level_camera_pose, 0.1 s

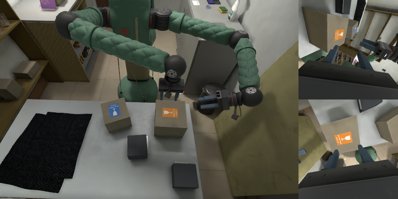R 103 605 431, 0 100 0, -100 0 6, 60. L 271 621 408, -89 44 12, -44 -90 4, 60. Base. Camera 1657, 1 82 57, 100 -1 0
R526651358500600500400500506060 L568655352411544512456410504060 B500500500

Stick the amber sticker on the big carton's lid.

done
